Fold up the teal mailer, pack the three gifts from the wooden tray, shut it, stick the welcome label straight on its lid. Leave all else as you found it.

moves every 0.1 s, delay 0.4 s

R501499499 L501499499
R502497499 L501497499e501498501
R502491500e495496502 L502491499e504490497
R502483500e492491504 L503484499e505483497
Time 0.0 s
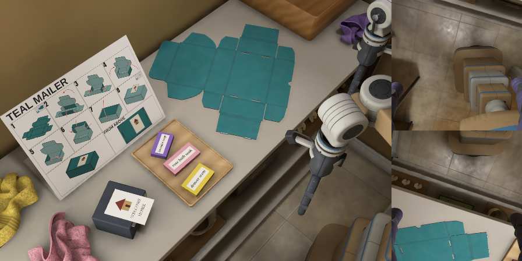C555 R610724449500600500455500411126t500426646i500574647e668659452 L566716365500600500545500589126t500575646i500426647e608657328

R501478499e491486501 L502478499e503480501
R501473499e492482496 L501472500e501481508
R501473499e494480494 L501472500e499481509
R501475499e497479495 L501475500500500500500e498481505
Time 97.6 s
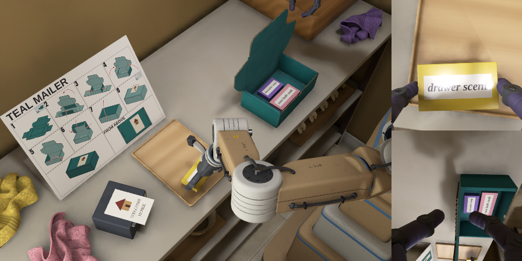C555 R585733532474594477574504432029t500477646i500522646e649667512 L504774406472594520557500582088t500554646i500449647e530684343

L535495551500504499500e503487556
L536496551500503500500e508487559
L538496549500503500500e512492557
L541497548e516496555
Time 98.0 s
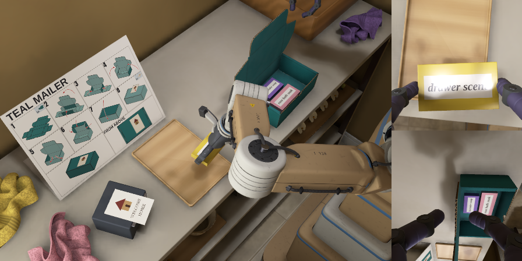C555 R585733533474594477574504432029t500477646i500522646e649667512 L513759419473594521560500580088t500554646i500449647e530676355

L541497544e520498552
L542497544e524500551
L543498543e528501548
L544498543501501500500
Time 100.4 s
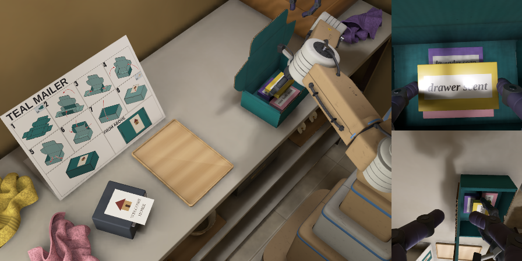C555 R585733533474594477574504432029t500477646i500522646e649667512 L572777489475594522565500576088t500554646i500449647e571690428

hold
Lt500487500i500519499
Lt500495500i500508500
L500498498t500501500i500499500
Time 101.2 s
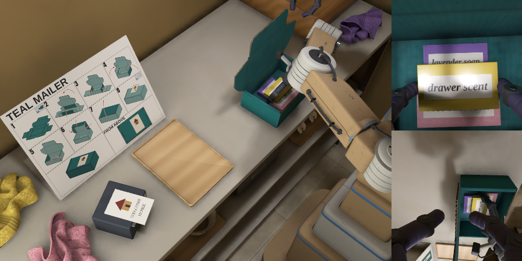C555 R585733533474594477574504432029t500477646i500522646e649667512 L571781489474594522565500576090t500555646i500448646e571694428

L501462497t500501500
L502454497e501469498
L502465497e504473499
hold
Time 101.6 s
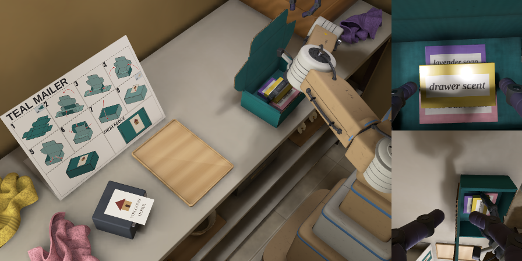C555 R585733533474594477574504432029t500477646i500522646e649667512 L572777489474594522565500576103t500561646i500442647e570693428

L500497498
hold
hold
hold
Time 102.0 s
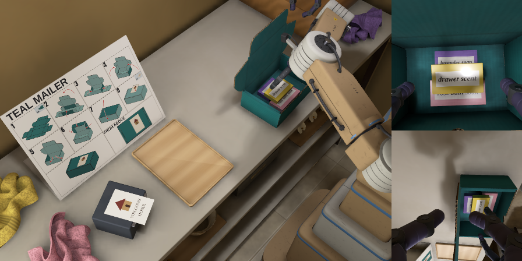C555 R585733533474594477574504432029t500477646i500522646e649667512 L572762489474594523565499576104t500561646i500440647e570681427

hold
L499499496
hold
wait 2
Rt500502499i500497499 L496485493502494497500t500486500i500512500e492488493
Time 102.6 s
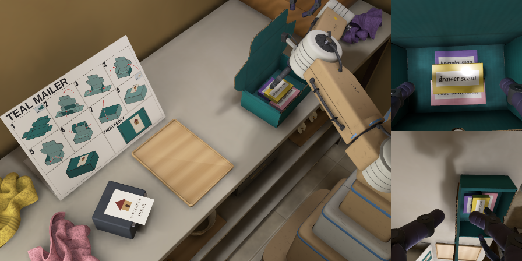C555 R585733533474594477574504432029t500477646i500522646e649667512 L572762489474594522565500576104t500561646i500440647e570681427

Rt500507498i500490497 L491471488505486492500e483475485
Rt500503499i500496499 L483462482507478488500i500512500e474468475
Rt500507498i500490497 L477459477507472484500i500512500e471466468
Rt500497501i500505502 L472462474506467482500t500498500i500512500e470473464
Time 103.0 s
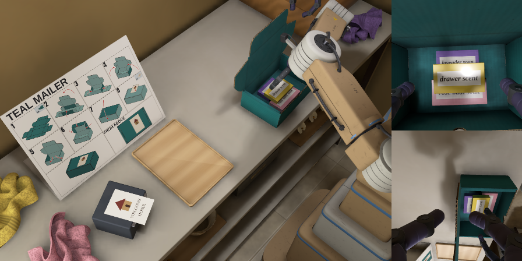C555 R585733533474594477574504432029t500477646i500522646e649667512 L572762488474594522565500576104t500561646i500440647e569681426

L470470474505466481500t500496500i500512500e472484465
L469473475504465481500t500493500i500512500e473489464
R502500497t500498501 L468473475504465481500t500492500i500512500e474496465
R506506494501501501500 L468476476504465481500t500489500i500512500e478496465
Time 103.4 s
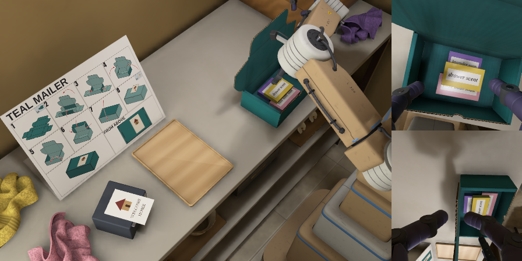C555 R585733533474594477574504432017t500482644i500515644e649667512 L565748482483595525538483591076t500547646i500455647e559667416

R507509491502501502500 L467482479503466481500t500488500i500505500e484499471
R504513492502500502500 L465493489501467480500t500488500i500505500e488509486
R499519493 L464508498499469480500t500492500i500501500
R495523493500500501500 L472527507498476485500t500497499i500508498
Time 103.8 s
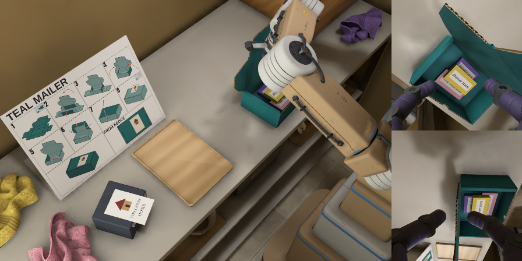C555 R585733533474594477574504432026t500479646i500521646e650667513 L552736471497596527481473594054t500540646i500469647e546662399

R494523493 L485540512499484490500t500495500i500503500
R497517495 L497536511500492496500t500495499i500506499
R499510495 L504525507t500497500i500499501
R501504496 L505512503
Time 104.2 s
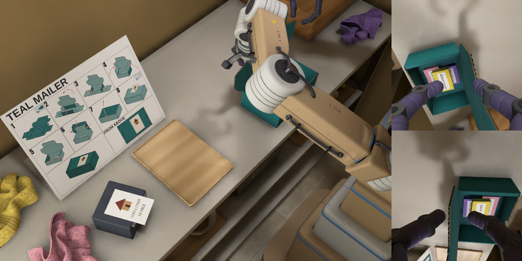C555 R585740530472594480573507432026t500478646i500521646e655670519 L537733466511595531431485571033t500526646i500476647e540665391

hold
hold
L501499499
hold
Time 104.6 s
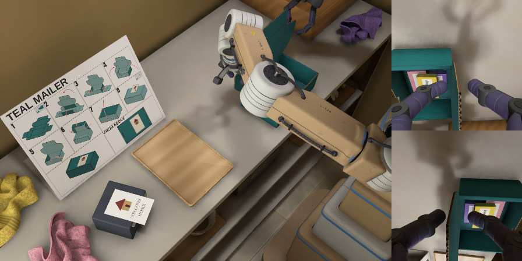C555 R583748528472594479573507432026t500478646i500521646e654675520 L533748471516594531420493560023t500521645i500481646e539675396

hold
R501499498 L502499499
R500498499 L503499499
hold
R502499498
hold
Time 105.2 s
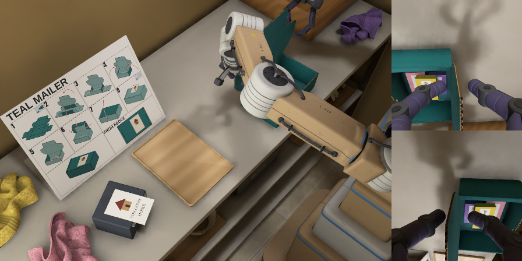C555 R583748528471594480573507432026t500478646i500521646e654675520 L533749472515594532420492560025t500522646i500480647e539676397

hold
R503499498500502500500t500505500i500495500 L502498499500499500500t500496500i500505500
R503498498500504500500 L502498499500497500500
R504498497500505500500t500505500 L503499498500496500500t500496500i500505500
